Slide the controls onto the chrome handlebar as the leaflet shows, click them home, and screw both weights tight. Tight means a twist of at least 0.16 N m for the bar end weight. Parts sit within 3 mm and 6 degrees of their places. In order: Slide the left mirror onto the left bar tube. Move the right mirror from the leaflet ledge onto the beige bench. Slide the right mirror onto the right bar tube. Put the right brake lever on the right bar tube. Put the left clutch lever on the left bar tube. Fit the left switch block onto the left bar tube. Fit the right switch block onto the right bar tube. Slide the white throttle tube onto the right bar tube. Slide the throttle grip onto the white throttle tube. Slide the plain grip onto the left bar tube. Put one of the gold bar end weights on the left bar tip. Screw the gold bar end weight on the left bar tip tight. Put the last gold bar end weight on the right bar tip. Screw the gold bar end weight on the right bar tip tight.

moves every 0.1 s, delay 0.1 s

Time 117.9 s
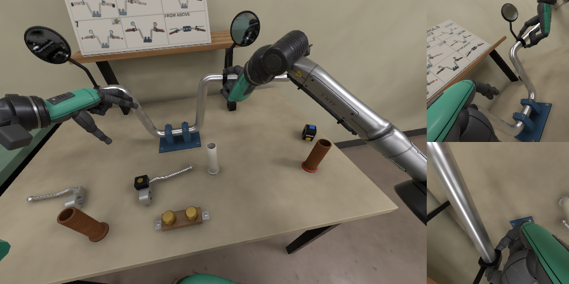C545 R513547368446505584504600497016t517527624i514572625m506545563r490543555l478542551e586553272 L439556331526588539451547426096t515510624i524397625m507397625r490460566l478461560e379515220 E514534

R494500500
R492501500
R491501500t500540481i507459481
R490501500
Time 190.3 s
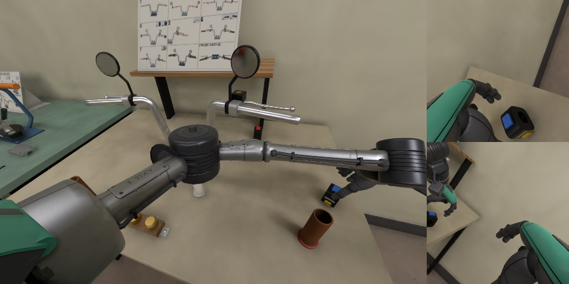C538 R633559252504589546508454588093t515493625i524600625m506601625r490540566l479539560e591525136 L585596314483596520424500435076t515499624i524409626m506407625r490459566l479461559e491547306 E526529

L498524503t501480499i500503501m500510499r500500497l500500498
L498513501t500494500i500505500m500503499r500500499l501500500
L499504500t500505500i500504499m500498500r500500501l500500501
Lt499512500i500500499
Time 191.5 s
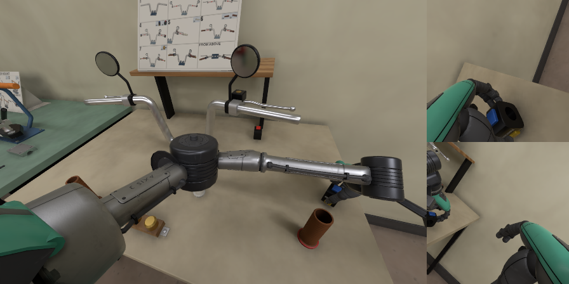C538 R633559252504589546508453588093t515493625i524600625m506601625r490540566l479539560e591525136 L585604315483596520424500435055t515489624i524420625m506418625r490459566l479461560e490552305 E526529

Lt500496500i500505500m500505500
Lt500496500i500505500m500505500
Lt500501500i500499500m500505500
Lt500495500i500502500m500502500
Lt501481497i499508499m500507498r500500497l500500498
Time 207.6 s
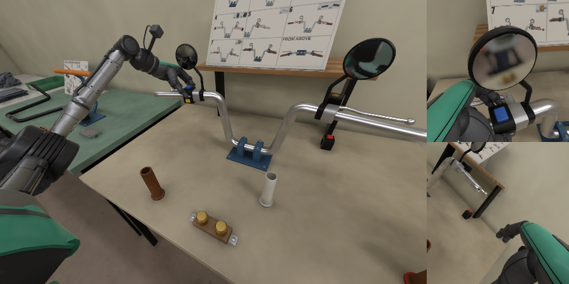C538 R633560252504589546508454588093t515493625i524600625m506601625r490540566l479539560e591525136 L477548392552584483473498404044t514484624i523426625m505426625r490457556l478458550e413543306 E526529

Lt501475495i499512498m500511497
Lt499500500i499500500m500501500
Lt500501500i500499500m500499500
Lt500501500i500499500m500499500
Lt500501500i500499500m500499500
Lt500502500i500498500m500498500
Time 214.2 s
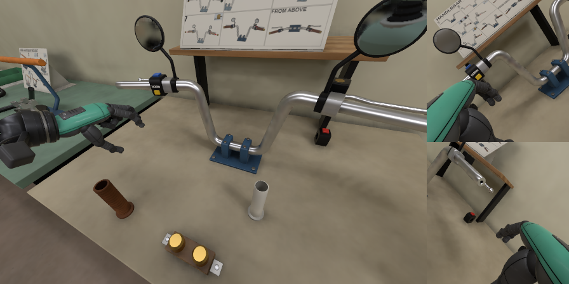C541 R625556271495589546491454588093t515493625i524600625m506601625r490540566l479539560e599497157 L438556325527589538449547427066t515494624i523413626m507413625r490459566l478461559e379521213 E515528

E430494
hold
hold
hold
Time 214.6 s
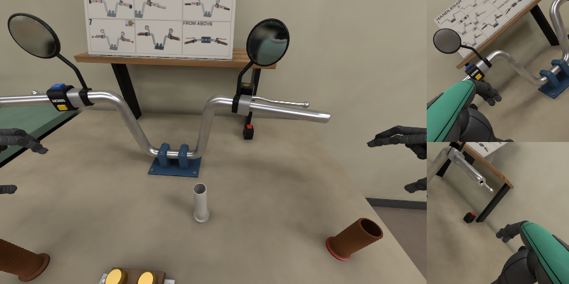C539 R603557307480589542463454580093t515493625i524600625m506601625r490540566l479539560e616498191 L409556298513589545476547415066t515494624i523413626m507413625r490459566l478461559e389521173 E495526

hold
hold
hold
R505494508505500503500i500499500m500499500
R508488518510500507500t500504500i500495500m500495500
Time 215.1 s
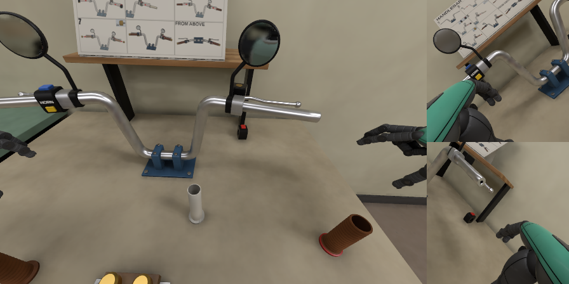C539 R601556309479588542461453580093t515493625i524600625m506601625r490540566l479539560e616498193 L408556296512589545477547415066t515494624i523413626m507413625r490459566l478461559e390521171 E494526

R506482532514502511500
R501480544516505514500t500504500i500496500m500495500
R492480554516509516500t500503500i500496500m500495500
R486482556514513516500t500504500
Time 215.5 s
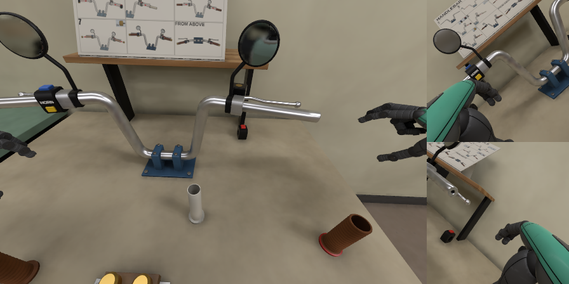C539 R603549324468574560474433569082t515498625i524595626m506595625r490540566l479539560e624511197 L408556296512588545477547415066t515494624i523413626m507413625r490459566l478461559e390521171 E494526

R483488547508513513500i500499500
R484494535503512510500t500517501i499492501m500491500r500500498l500501498
R486497528501511509500t500501500i500499500m500498500r499500500l500501500
R484497528499511510500m500502500r500500501l500500501e503532529 Le500500500
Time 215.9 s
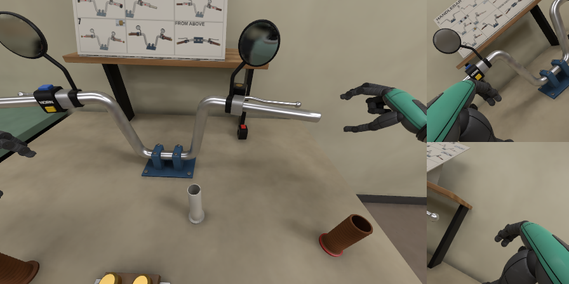C539 R596544344467560572501424564064t515509626i523588626m506587625r490540565l479540558e631534213 L408556296512589545477547415066t515494624i523413626m507413625r490459566l478461559e390521171 E494526

R479500534494513512500i500504499r500500501e502514540
R473504539488514514500e501494551
R470509540482511514500
R468512538479506513500
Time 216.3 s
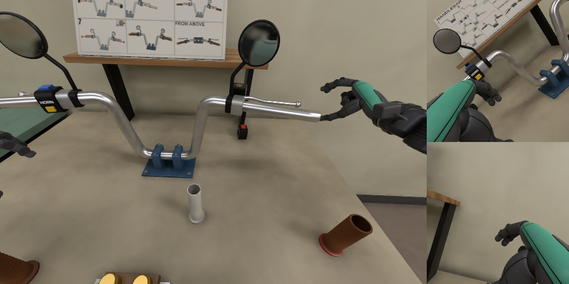C539 R588545357467563570523434571075t515502625i523592625m506592625r490540566l479539560e632536226 L408556296512589545477547415066t515494624i523413626m507413625r490459566l478461559e390521171 E494526

R467516537477500512500
R465517537476496511500
R465519537477492510500
R464521536479489510500
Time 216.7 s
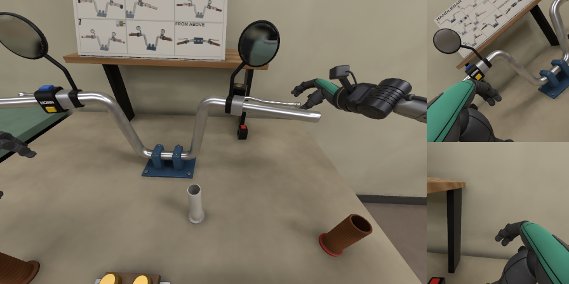C539 R574552372454576547531464588075t515502625i523592625m506592625r490540566l479539560e627527249 L408556296512589545477547414066t515494624i523413626m507413625r490459566l478461559e390521171 E494526

R462525534482486511500e468498552
R459529530484484511500e465516551
R459537521486483511500e466526543
R463540513489485510500e469528533
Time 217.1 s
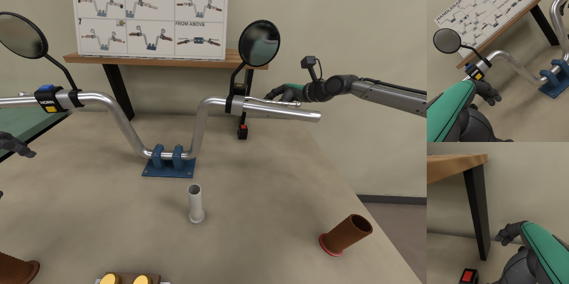C539 R557562384437576516514491599075t515502625i523592625m506592625r490540566l479539560e615525271 L408556296512589545477546414066t515494624i523413626m507413625r490459566l478461559e390521171 E494526

R472536503494491507500e480523519
R482528497497496504500e491515507
R491515496
hold
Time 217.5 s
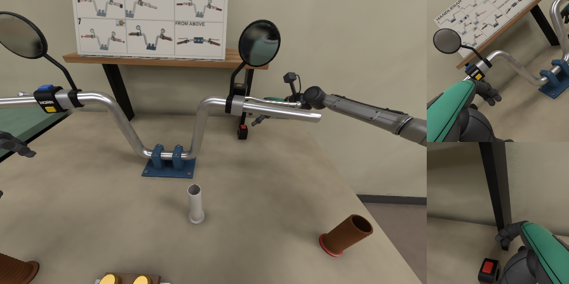C539 R547575385429571502503500600075t515502625i523592625m506592625r490540566l479539560e606534280 L408556296512588545477547415066t515494624i523413626m507413625r490459566l478461559e390521171 E494526

hold
hold
R497510501501499500500t500501499i500498500m500498500
R493521502t500507501i500495501m500496500r500500499l500500499
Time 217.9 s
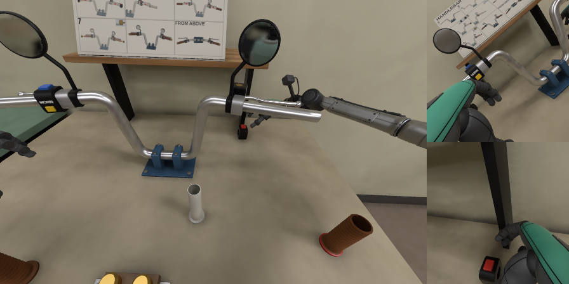C539 R546576385429571502503500600075t515502625i523592625m506592625r490540566l479539560e606534280 L408556296512589545477547414066t515494624i523413626m507413625r490459566l478461559e390521170 E494526

R489529502t500501500i500498500m500498500
R489528503501499501500
R491525503l501500500
R493519502500499500500r500500501
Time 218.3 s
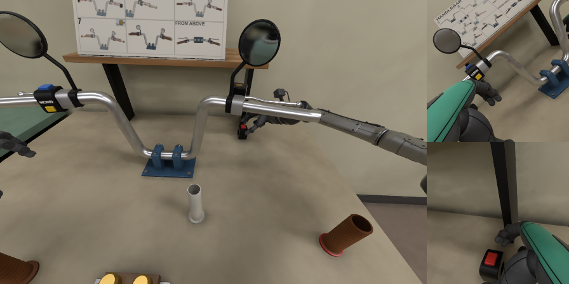C539 R542587386429570501501499600070t515504625i523589625m506590625r490540566l478539559e602540282 L408556296512589545477547414066t515494624i523413626m507413625r490459566l478461559e390521170 E494526

R496510501
hold
hold
R500500499
Rt500502500i500496500m500497500
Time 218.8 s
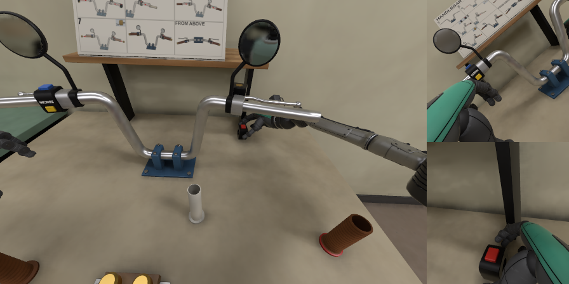C539 R541591387429571501500499600071t515503625i523590625m506590625r490540566l479539559e600543283 L408556296512589545477547414066t515494624i523413626m507413625r490459566l478461559e390521171 E494526

Rt500504500i500494500m500495500
Ri500494500
Rt500504500i500495500m500495500
Rt500504500i500495500m501495500
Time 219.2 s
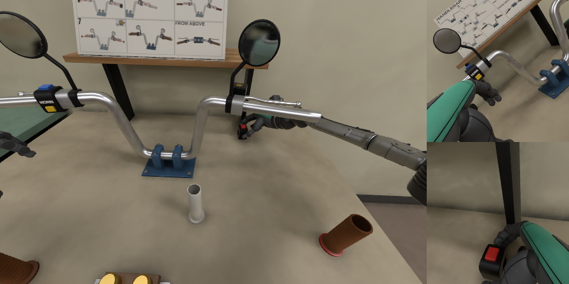C539 R541591387429571501500499600062t515507625i523584625m506585625r490540566l479539559e600543283 L408556296512589545477547414066t515494624i523413626m507413625r490459566l478461559e390521171 E494526

Rt500504500i500495500m501495500
Rt500504500i500495500m500495500
Rt500504500i500495500m500495500
Rt500504500i500495500m500495500
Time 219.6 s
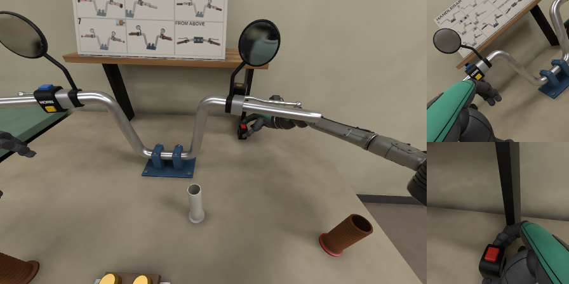C539 R541591387429571501500499600052t515512625i523578625m506579625r490540566l479539559e600543283 L408556296512589545477547414066t515494624i523413626m507413625r490459566l478461559e390521171 E494526

Rt500504500i500495500m500495500
Rt500499500i500501500m500495500
Rm500495500
Rt500508499i500496499m500497499r500500499
Rt501522496i499489498m499492497r500500497l500500498
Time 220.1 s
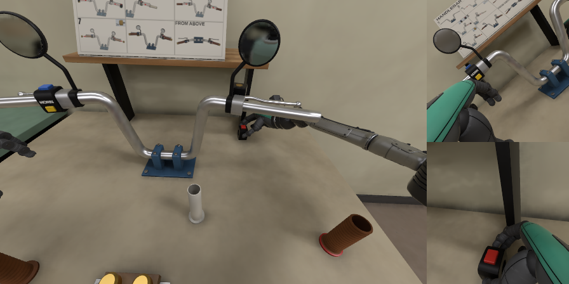C539 R541591387429571501500499600049t515511625i523576625m507574626r490540566l479539559e600543283 L408556296512589545477547414066t515494624i523413626m507413625r490459566l478461559e390521171 E494526

Rt502534492i499484497m499487495
Rt502534492i499484497m499485495r500500497l501500497
Rt502534491i499483496m499483494r500500497
Ri498483496r500500497l501500498
Rr500500497l500500498
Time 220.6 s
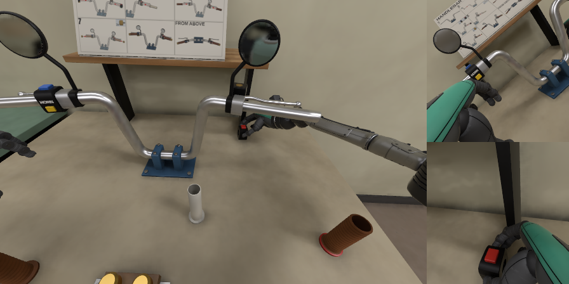C539 R541591387429571501500499600044t515515624i523574625m506575625r490540561l479539555e600543283 L408556296512589545477547414066t515494624i523413626m507413625r490459566l478461559e390521171 E494526

Rr500500497l500500498
hold
R500498500m500482494r500501498l500501498
R502486498500501500500
R505472494499502500500e512478494
R515461482497502500500t503530493i499484497m499484495r499501498l500501499
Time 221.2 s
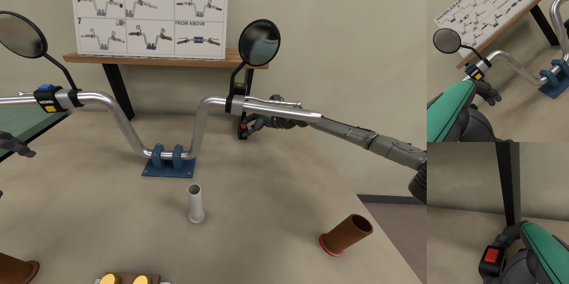C539 R541590386429571501501499600044t515515624i523574625m507575626r491540558l479540553e601542283 L408556296512589545477546414066t515494624i523413626m507413625r490459566l478461559e390521170 E494526

R525461468494501500500t502527494i499486497m499485495
R533470458488500500500t503530493i498484496m499483494r500501499l500501499
R535480453482500500500t503534492i498482496m499482494r500502499
R528492446479499500500
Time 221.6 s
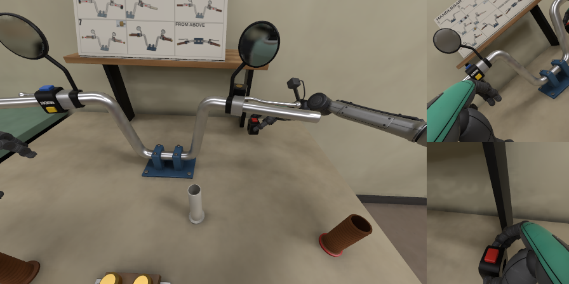C539 R550576375429570497503508600044t515515624i524574625m506575626r490541557l478541551e613532274 L408556296512588545477547415066t515494624i523413626m507413625r490459566l478461559e390521171 E494526

R519501440478499500500
R513505435482499500500t503534491
R511504434486499500500
R511503432491499500500
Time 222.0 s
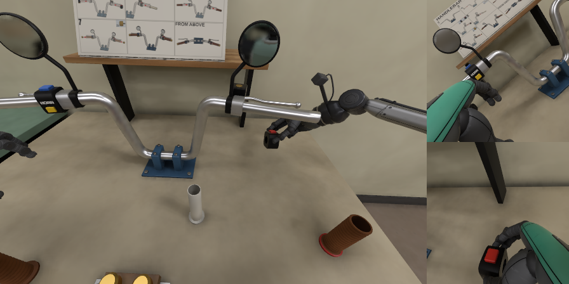C539 R558575351428566478503534594044t515515624i523574625m506575626r490543556l478542551e623530259 L408556296512589545477547414066t515494624i523413626m507413625r490459566l478461559e390521171 E494526

R511501433494499500500
R512501433
R511499433e510510437 Le500501500
R507491436497499498500
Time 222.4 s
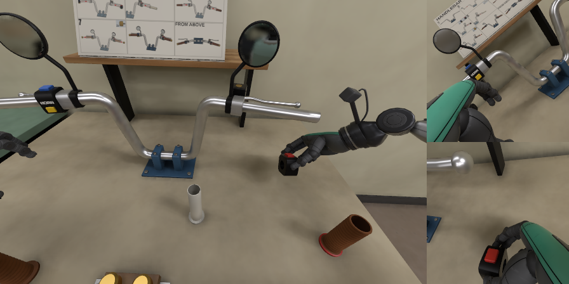C539 R562576324428564473504542590044t515515624i523574626m506575626r490543556l478542551e631532237 L408556296512589545477547415066t515494624i523413626m507413625r490459566l478461559e390521171 E494526

R500480446496500496500
R493470479495504491500
R488463512496509489500
R487468529497511489500
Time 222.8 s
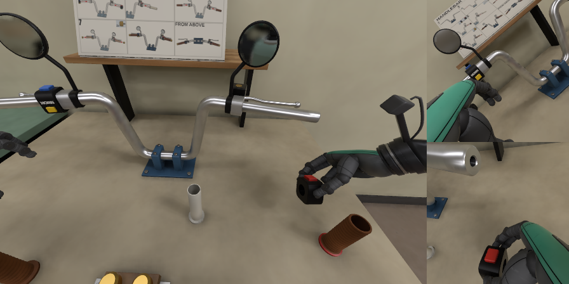C539 R563569304431567472509546589044t515515624i523574626m506575626r490543556l478542551e632535220 L408556296512588545477547415066t515494624i523413626m507413625r490459566l478461559e390521171 E494526

R490479528499510492500
R494490516500506496500
hold
hold
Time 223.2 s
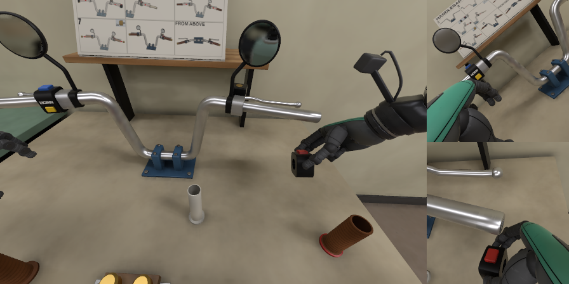C539 R559560314436574479526546585044t515515624i523574626m506575626r490543556l478542551e632531234 L408556296512589545477546414066t515494624i523413626m507413625r490459566l478461559e390521170 E494526

hold
hold
B499502498
B496507494
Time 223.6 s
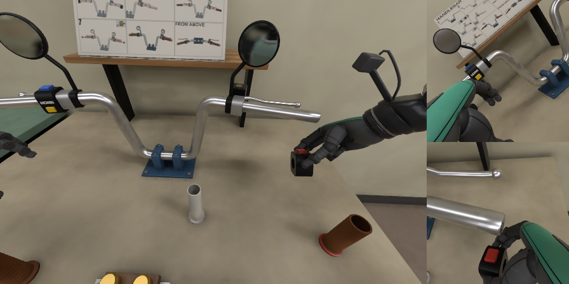C539 R559560314436574480526546585044t515515624i523574626m506575626r490543556l478542551e632531234 L408556296512589545477547414066t515494624i523413626m507413625r490459566l478461559e390521171 E494526

B491512490
B487517486
B484522482
R500498499 B482527478
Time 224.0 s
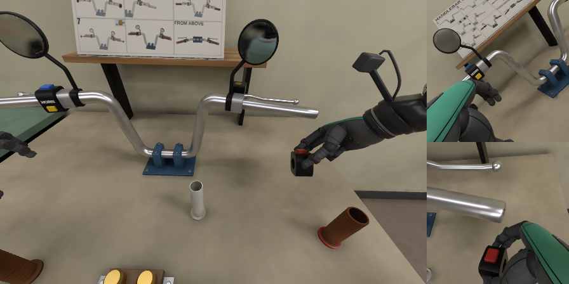C539 R559560314436574479526546585044t515515624i523574626m506575626r490543556l478542551e631531234 L408556296512589545477546414066t515494624i523413626m507413625r490459566l478461559e390521170 E494526

B479531475
B476534471
B473538468
B472541466
